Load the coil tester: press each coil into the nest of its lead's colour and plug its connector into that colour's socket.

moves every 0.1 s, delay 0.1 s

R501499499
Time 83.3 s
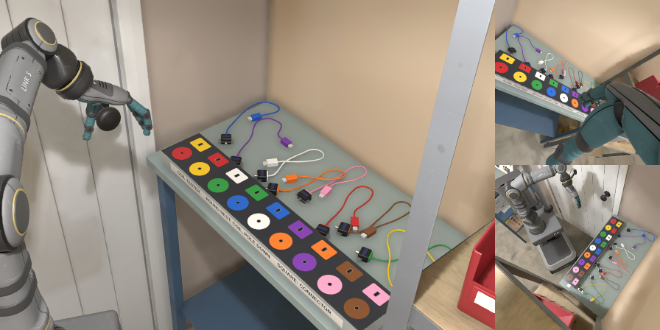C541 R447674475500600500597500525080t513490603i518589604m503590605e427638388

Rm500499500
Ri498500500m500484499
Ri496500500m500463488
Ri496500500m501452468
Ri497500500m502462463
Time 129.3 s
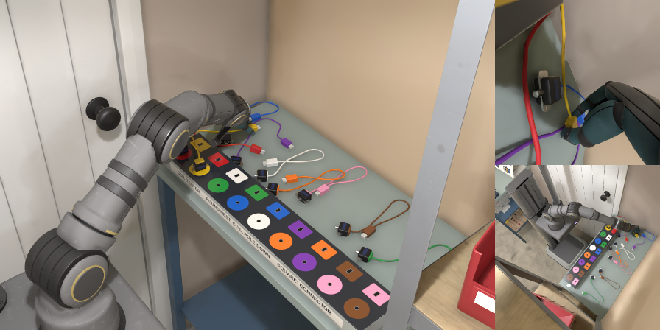C541 R504743570550583525462494592008t512525605i513554605m505536562e467670469

Rt500505500i500495500
Ri500497500
Rt501507498i501494498
Rt502513496i502489496m500500498
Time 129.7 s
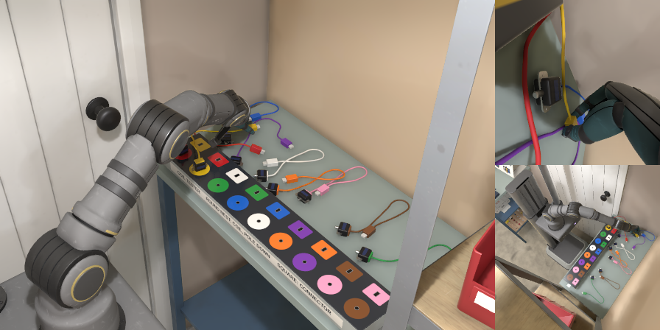C541 R504743570550583525462494592004t512527605i513552606m505536562e466670469

Rt502516495i503485495m500500497
Rt501511497i501490498
Rt501509497i501492498m500500497
Rm500500497
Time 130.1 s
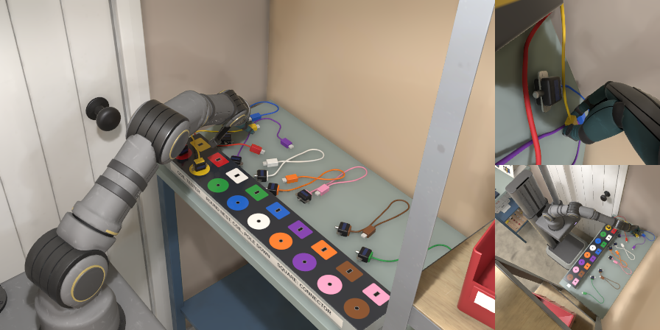C541 R504743570550583525462494592003t512528605i513551606m505537559e466670469

hold
Rm500500497
hold
hold
R501488499500501501500
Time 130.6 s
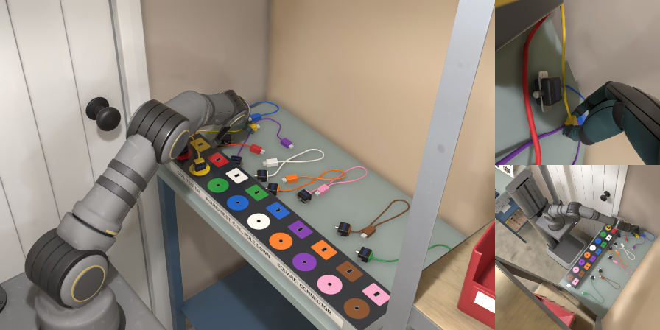C541 R504743570550583525462494592003t512528605i513551606m505537555e466670469

R501475499501502502500
R501462499502504506500
R501455499503506511500
R501457499503509515500
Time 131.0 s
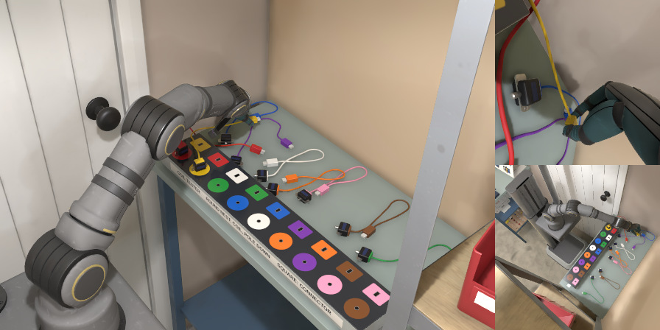C541 R504735570547585525465492593003t512528605i513551606m505537555e465667468

R501462499504511518500
R502467499504512520500
R502469498505512520500
R501470498505511520500
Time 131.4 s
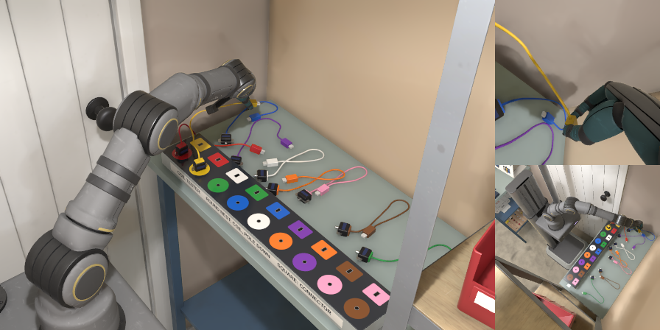C541 R504723570532592524479482596003t512528605i513551606m505537555e462663466

R501470497505512520500
R500471495505512520500
R498473494505512520500
R494477490505512520500
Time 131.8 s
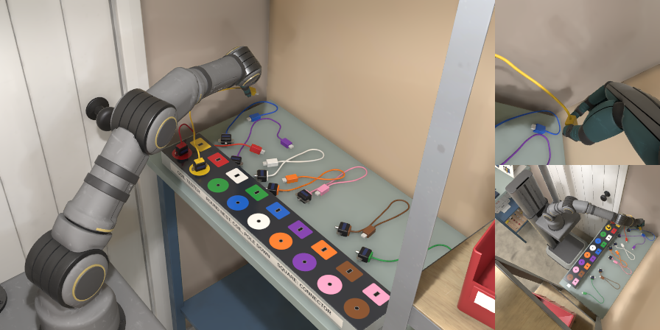C541 R503713569514596526498474597003t512528605i513551606m505537555e462661464

R490481487505511520500
R486488483505511520500
R484493481505512520500
R482497479504512520500e489481480
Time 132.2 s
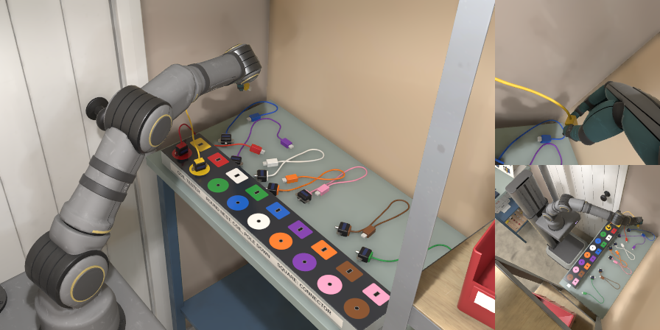C541 R499708565495595531517470594003t512528605i513551606m505537555e461656460

R482499479504512520500
R482500479504512520500
R482500479505512520500
R482500479505511520500
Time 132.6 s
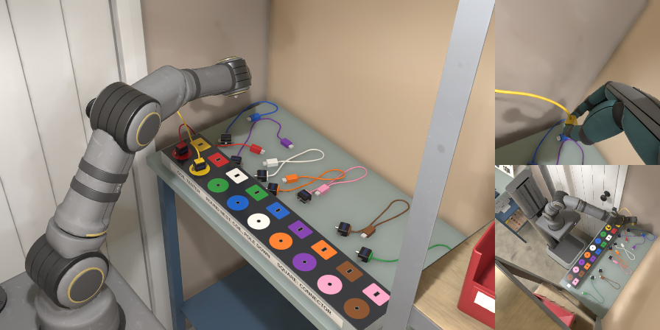C541 R492707558479590538537472588003t512528605i513551606m505537555e458650453

R482500479505511520500
R482501479504511520500
R481501479504512520500
R481501480504512520500
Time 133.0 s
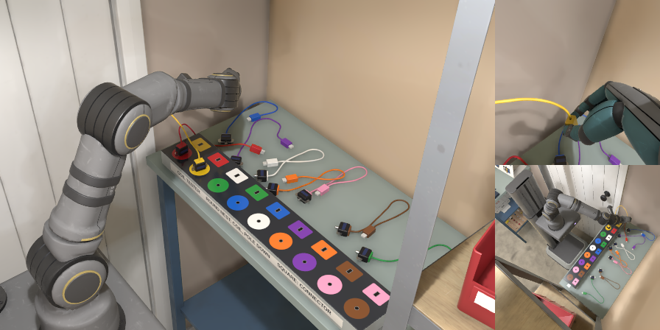C541 R486707552465581546554477581003t512528605i513551606m505537555e455646446

R482503481505512520500
R484509484505511520500
R488517487505511519500
R493530490504511518500
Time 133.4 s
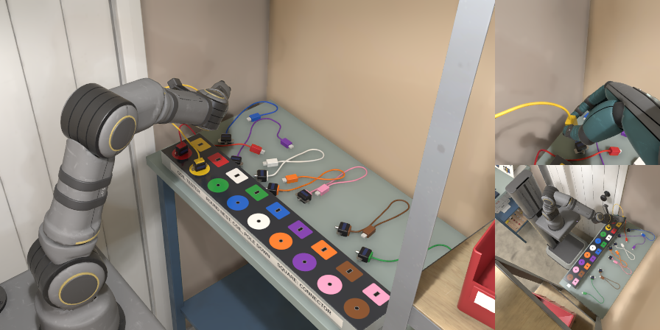C541 R479708546454569556569487571003t512528605i513551606m505537555e451643441

R496539492503510517500
R499543494502507512500
R500539495501504507500
R501526496501502503500
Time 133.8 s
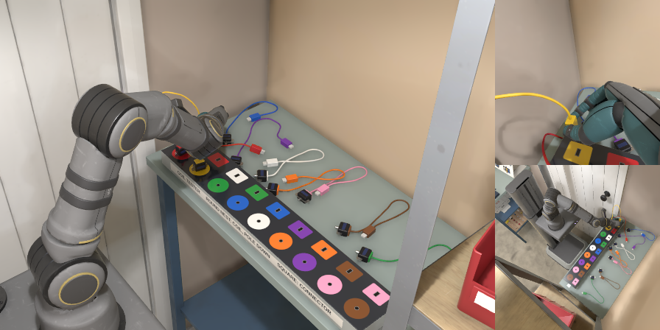C541 R477720544449559563577498564003t512528605i513551606m505537555e454645442

R501513498
hold
hold
hold
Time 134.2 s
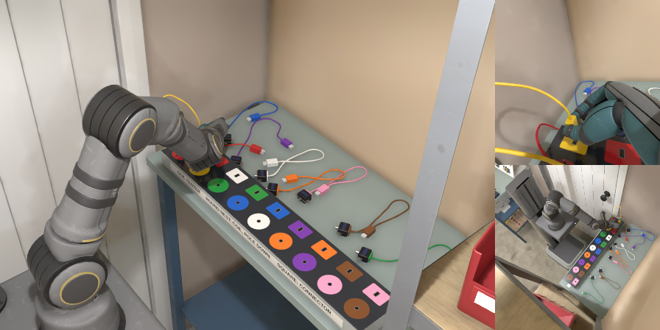C541 R478725543449557564578498563003t512528605i513551606m505537555e457647445

hold
R500504500500501500500
R500508500t501509498i501492498
R500511500499501501500t501508498
R500510500i501493498
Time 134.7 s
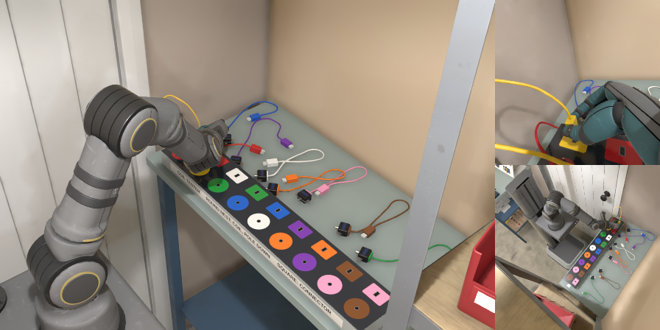C541 R477727543450557565578498562003t512528605i513552606m505537555e457647446

R500508500m500500501
R500506500
R502503500
R503502501
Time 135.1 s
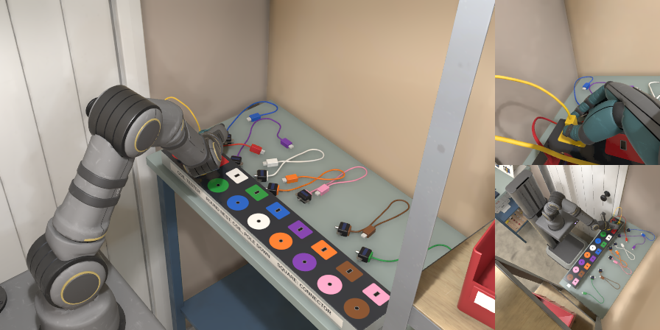C541 R477730543449557564578499562003t512528605i513552606m505537556e459648447

R504501502
R504501502t500509498i501491498
R502501501t500510497i501490497m500501499
R499501499500500499500t499511497i501489497m500501498
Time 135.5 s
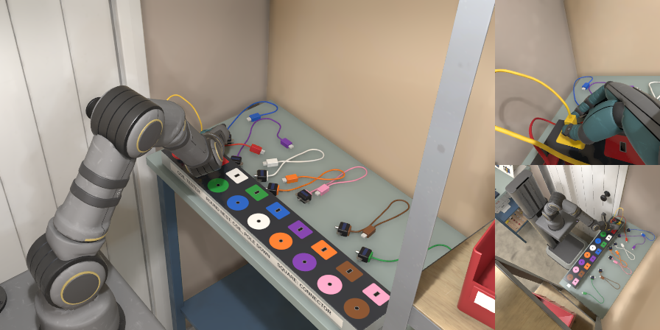C541 R478730544449557564578500562003t514528605i513552606m505537556e459649447

R498501498496500496500t499512496i502488496
R498501499490499492500t498513496i502487496m500500498
R498500500486499489500
R499499500485498488500
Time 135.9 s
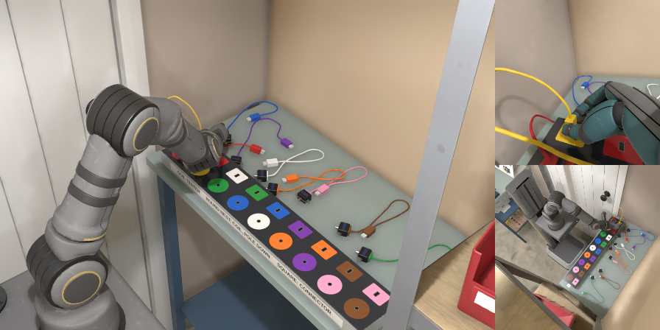C541 R478730544452564561578499563003t513529605i513552606m505538554e458648447

R499499500484498487500
R499500500484498487500
R499499501484499487500t499510497i502488496
R500498501485499487500t500509497i502489496
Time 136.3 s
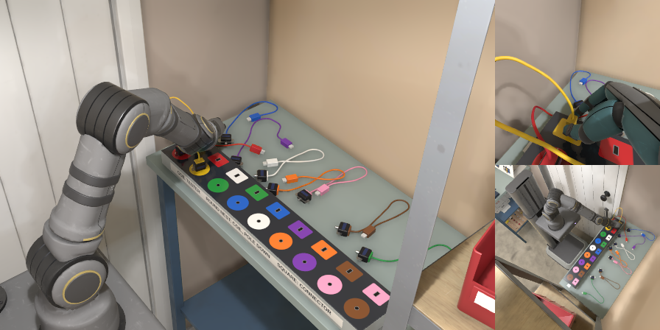C541 R477730543461580547576499565003t512529605i513552606m505537553e455646446

R501498501485499486500t500510497i502488496
R501497501486498487500t500512497i502487496
R500498500490499491500t500513496
R501498500494499495500t499511496i502489496
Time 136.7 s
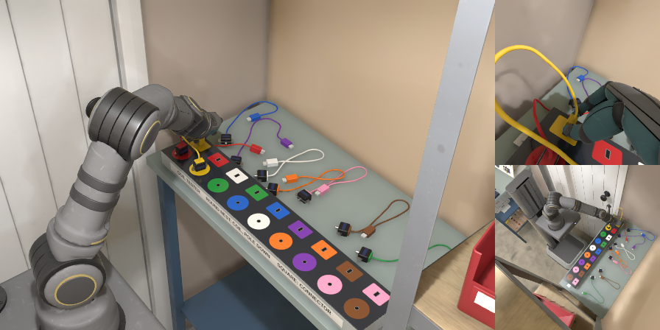C541 R477730544474591532575499566003t513528605i513551606m505537553e459647444

Rt499510497i502490497
R501499499t499511496i502489496
R501499499500500500500t499513496i501488496
hold
R500499499499501498500t500519493i503482493
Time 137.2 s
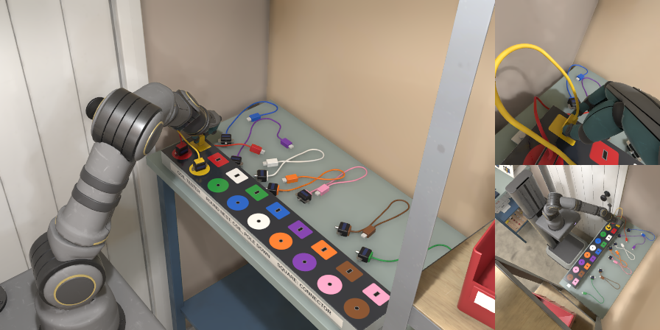C541 R477730544476593529575499566003t513528605i514551606m505537553e460648444

R499499500496503494500t501524490i504477490
R498500500495504492500
R499502500
R500504499
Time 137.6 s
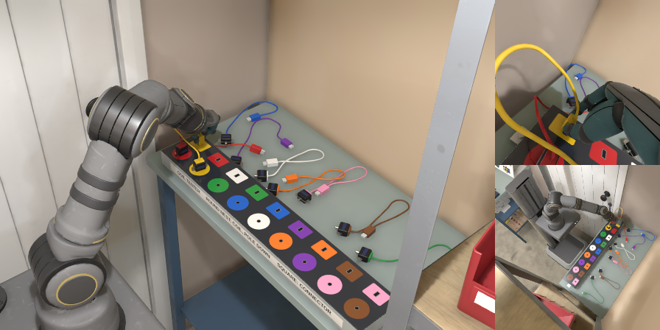C541 R477730544482595526577497564002t513529605i515551606m505537553e458647446

R501506498
R501508498
R501510499
R501511499499500500500
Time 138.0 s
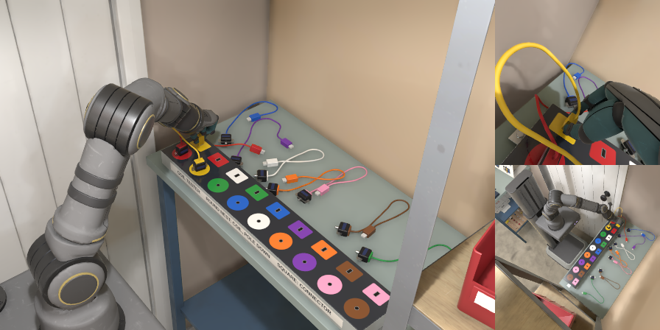C541 R477731544485595526577496563002t513530605i515551606m505537553e457647447

hold
hold
hold
hold
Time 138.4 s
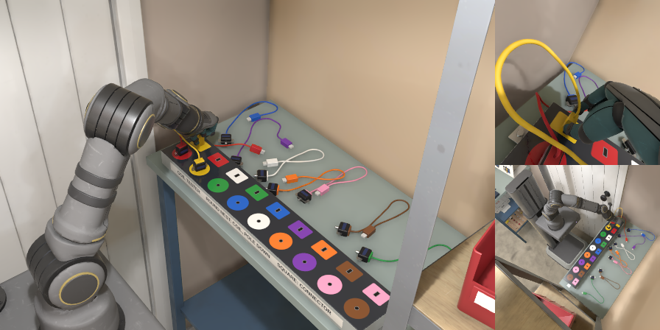C541 R477732544485596526577495563002t513530604i515552606m505537553e457647447

R501505499t500511496i500488496
R501503499500500500500t501500500i500499500
R501501499t500499500i500501500
R500499500t500498500i501501500
R500497500t499498500i500502500
Rt499498500i500502500
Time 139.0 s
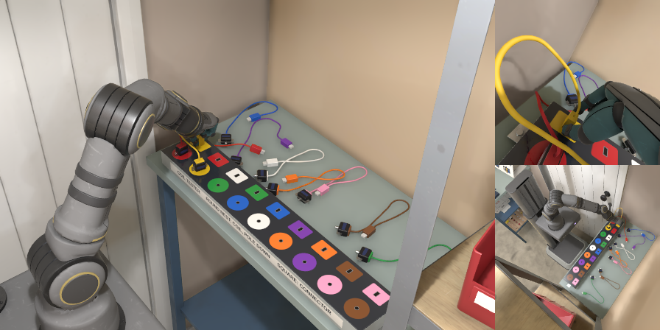C541 R477732543485596525577495563005t513528605i515554606m505537553e456647447

Rt499492500i499508499m500499503
Rt500490500i499508499m500499506
Ri498506499m500499506
Rm500500505
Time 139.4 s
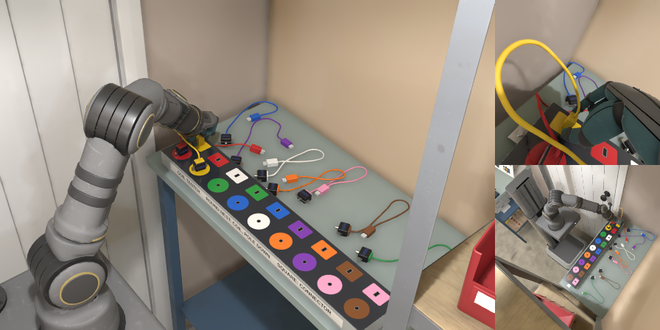C541 R477732544485596525577495563014t512522605i514560606m505536556e456647447

Rm500500504
R501494499
R501483498
R502467498499500500500
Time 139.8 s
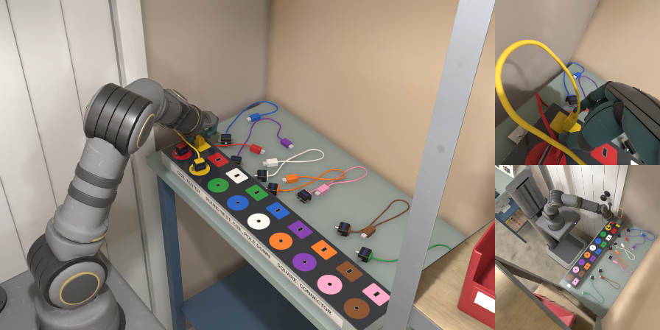C541 R477731544485596525577495563019t513517605i513562605m505536561e456647447

R501450498498499500500
R499440498496498499500
R497434498495495497500
R497433497493493495500
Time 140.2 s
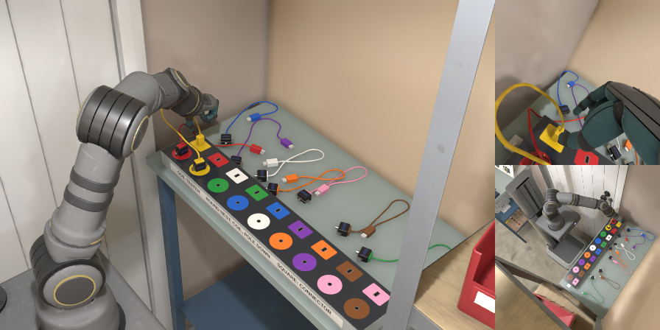C541 R477718543486596524577496564019t513517605i513562605m505536562e455645441

R500434497493491492500
R508443490493490490500
R520459479494489489500
R531480469494489489500e498496478
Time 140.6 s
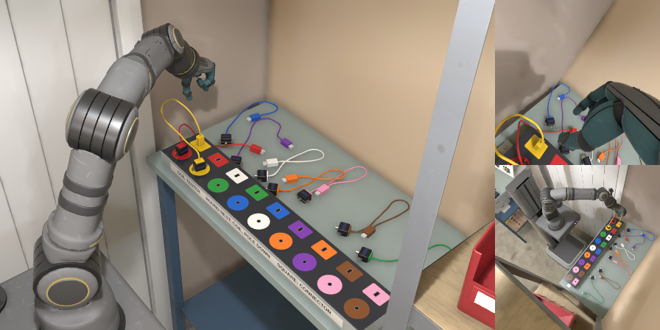C541 R477696542492598515571495570019t513517605i513562605m505536562e452643437

R537501463494489489500e509499473
R534522467494490489500e515502476
R523541477494490490500e512503487
R512549488495492492500
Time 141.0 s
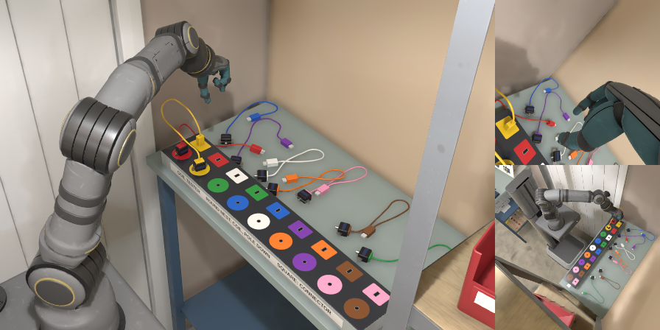C541 R488694531503600508561492579019t513517605i513562605m505536562e453642429

R504548495496494494500
R501535498
R501520499
hold
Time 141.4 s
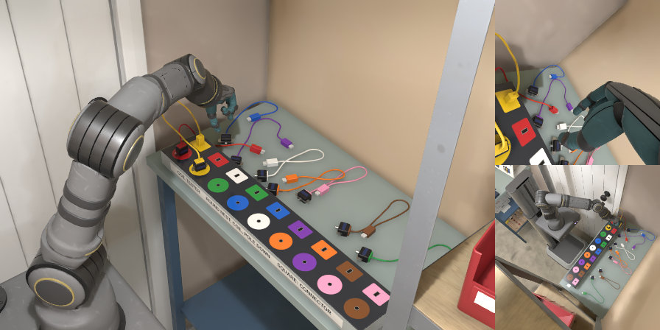C541 R491709528511599504554491584019t513517605i513562605m505536562e455643429

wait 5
R501500500
hold
hold
R501499500 B501500500
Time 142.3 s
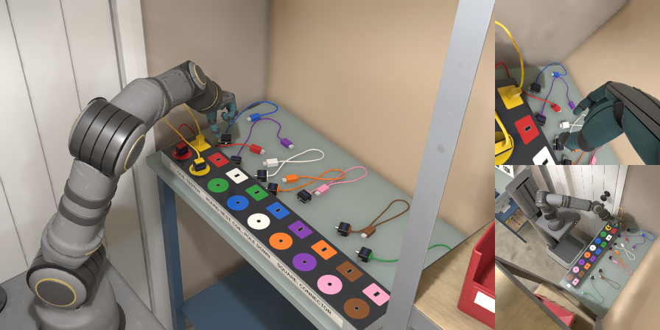C541 R491711528511599504553491584019t513517605i513562605m505536562e456643430

B508505500
B521512500
B534519500
B542524499
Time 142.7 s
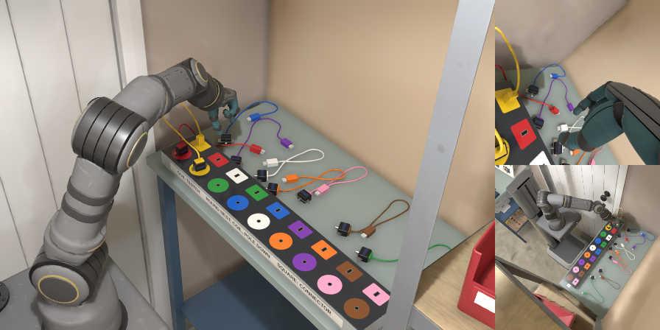C541 R493710531511599504553490584019t513517605i513562605m505536562e457643434

B543525499
B538521500
B527515500
B512507500
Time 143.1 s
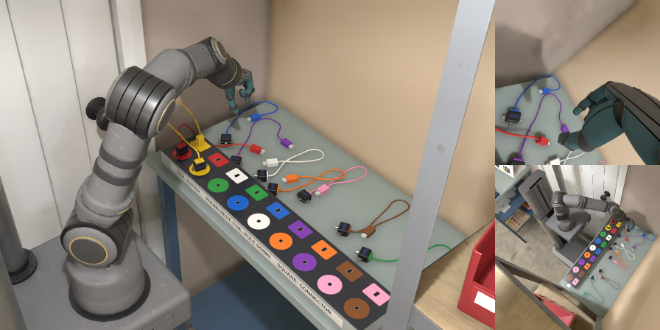C541 R501711551511599504554491584019t513517605i513562605m505536562e465643453

hold
hold
hold
hold
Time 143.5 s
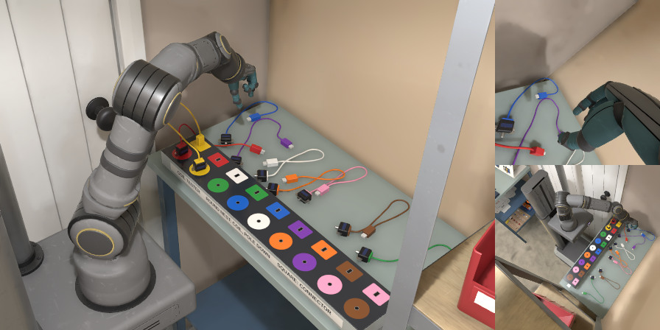C541 R502711554511599504554491584019t513517605i513562605m505536562e466643456

hold
hold
hold
R502500501501500499500
R504499502502501498500
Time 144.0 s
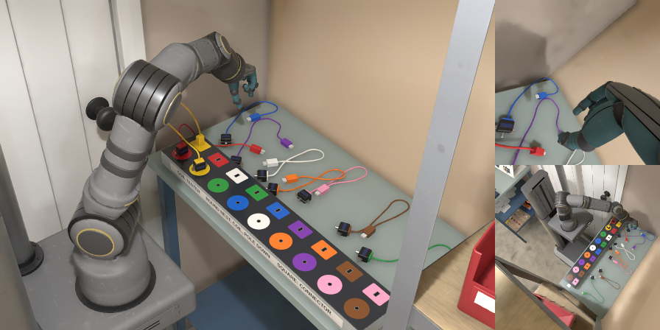C541 R502711554511599504554491584019t513517605i513562605m505536562e466643456

R507499505503501496500
R509498508504501494500e500500504
R511497511506500492500e500501505
R511496514508499491500e499500506
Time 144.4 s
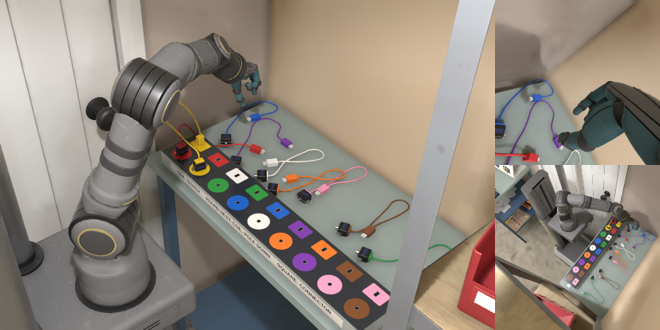C541 R504711556516598507554485583019t513517605i513562605m505536562e465643457

R509495516510497491500e496500508
R506494519511495491500
R501494520511493492500
R495496521510490493500e493499510
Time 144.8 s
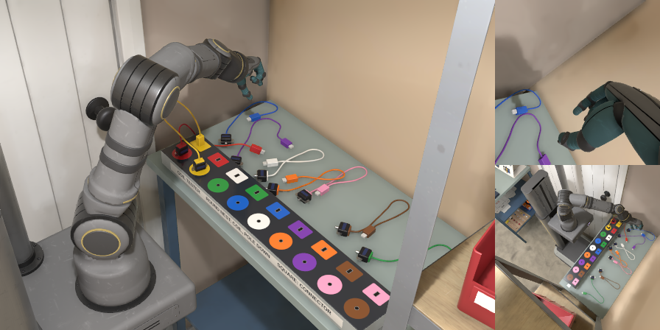C541 R507709562525595519549471582019t513517605i513562605m505536562e465643460

R489499520508487495500e492499510
R483502517505484497500e490499510
R478506513501483498500e490499509
R475511507497483500500e489498508
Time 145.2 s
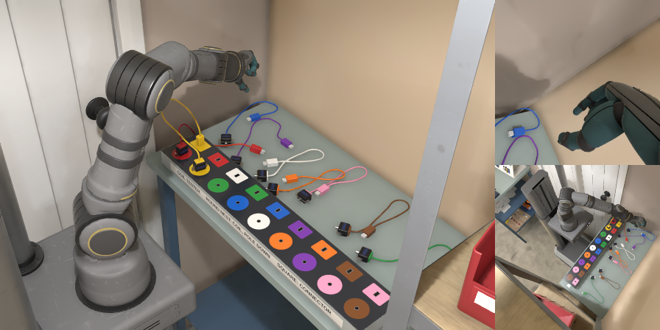C541 R503709569527591531534461586019t513517605i513562605m505536562e463643463

R475515501493484501500
R478519493489486501500e488498506
R483521485485488501500e489498505
R490523478481492500500e489498503
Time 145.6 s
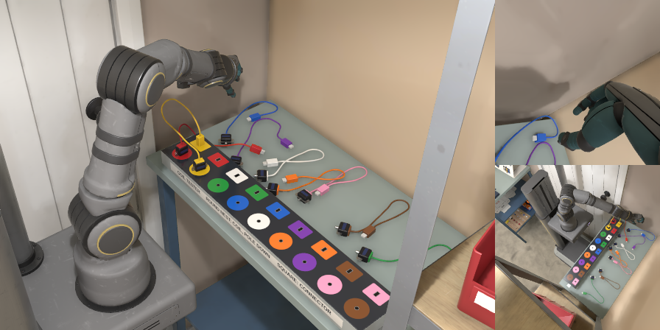C541 R495714569521594528518468593019t513517605i513562605m505536562e459642466

R498520474480496498500e488498502
R505514473481499494500e488498501
R511506475483502491500e488498500
R515500477485504489500
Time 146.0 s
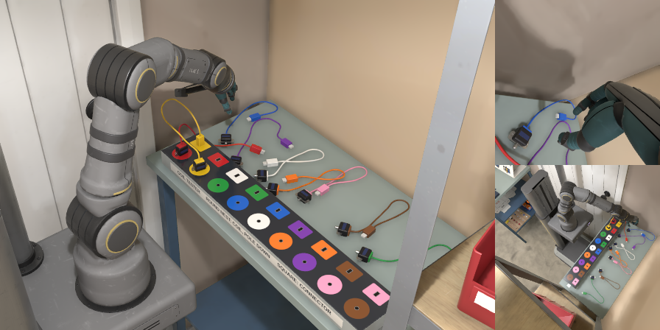C541 R494720561523597508512489599019t513517605i513562605m505536562e455641467

R518496479487505488500
R520492481489506488500
R520490483492506488500
R519489486494506489500
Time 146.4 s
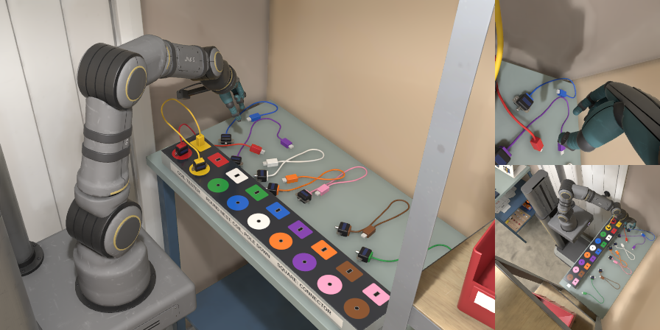C541 R500719553536593493517501599019t513517605i513562605m505536562e452641466

R517490489496505490500
R514491492497504492500
R510493495498503494500
hold
